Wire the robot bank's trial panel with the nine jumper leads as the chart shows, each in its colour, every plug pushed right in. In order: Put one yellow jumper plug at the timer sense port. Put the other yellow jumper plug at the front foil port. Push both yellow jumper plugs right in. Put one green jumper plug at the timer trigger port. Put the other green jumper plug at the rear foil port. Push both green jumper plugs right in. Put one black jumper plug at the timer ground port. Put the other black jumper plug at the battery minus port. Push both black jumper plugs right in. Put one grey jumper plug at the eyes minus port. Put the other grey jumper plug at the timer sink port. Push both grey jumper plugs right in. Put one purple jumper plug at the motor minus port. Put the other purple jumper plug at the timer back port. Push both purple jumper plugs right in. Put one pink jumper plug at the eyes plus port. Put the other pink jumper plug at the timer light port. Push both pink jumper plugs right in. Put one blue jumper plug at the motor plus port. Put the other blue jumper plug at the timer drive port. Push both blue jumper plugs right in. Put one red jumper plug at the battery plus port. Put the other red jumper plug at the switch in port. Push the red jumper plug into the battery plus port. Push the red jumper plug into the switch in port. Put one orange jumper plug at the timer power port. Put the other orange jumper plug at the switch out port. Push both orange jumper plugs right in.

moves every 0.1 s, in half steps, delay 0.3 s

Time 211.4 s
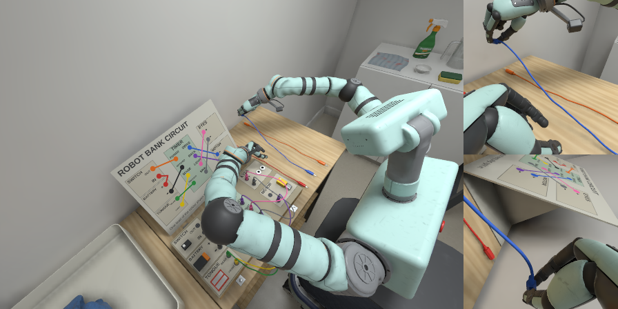C550 R500649436453581536419477446002t513529604i513549606m505538555e611628435 L520663386573567509520490403011t513477605i513444606m506463562e490602292

R527420492470522502500
R527420492470522502500
R529422492470522502500
R532426488471522504500
R535432485471522504500
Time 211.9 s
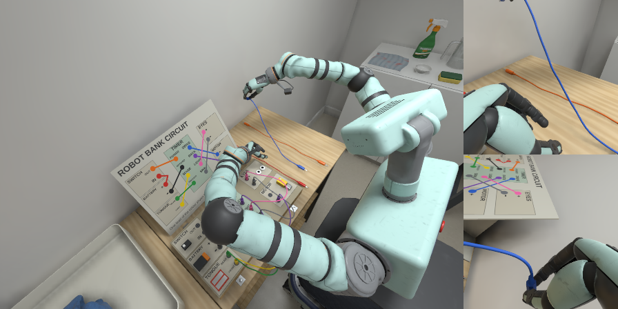C550 R507627435457588521411463473002t513529604i513549605m505538555e617617434 L520663386573567509521490403011t513477605i513444606m506463562e490602292

R538438477470520502500e526468491
R541442473470520502500t501508498i501493498
R542446471470522502500t501506498i501494498
R544454470470520502500t501508498i501493498
R545462467473518503500t501509498i501492498
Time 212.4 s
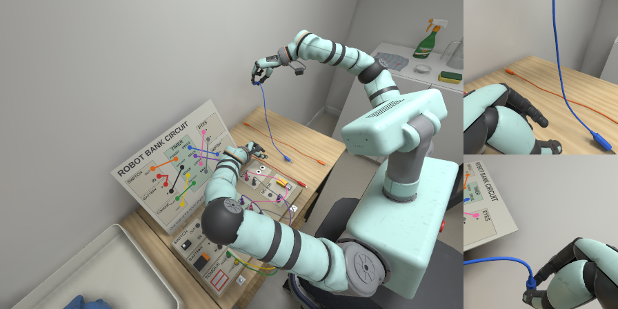C550 R516609431458591504410458503002t513529604i513549605m505538555e623608432 L520663386573567509520490403011t513477605i513444606m506463562e490602292

R545470463477516501500t501510497i502490497m500500499
R546476460478516501500t501511496i502489496
R544480461480514500500t501512496i502488496m500500498
R533486470485510500500i501487496
R520490480491506500500
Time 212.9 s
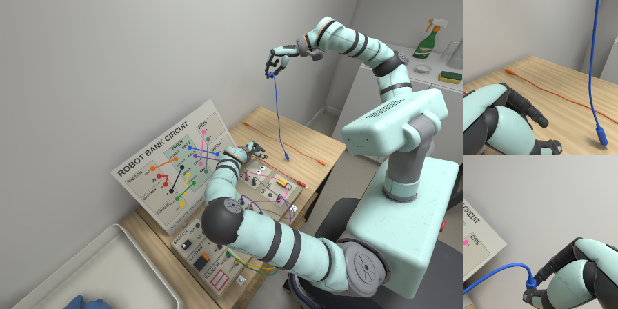C550 R528597422455588489414460531001t513530604i513549606m505538554e634602429 L520663386573567509520490403011t513477605i513444606m506463562e490602292

R511494491496502500500t501510496i502489496
Rt501507498i501493497
Rt501506498i501495498m500500501
Rm500500502
hold
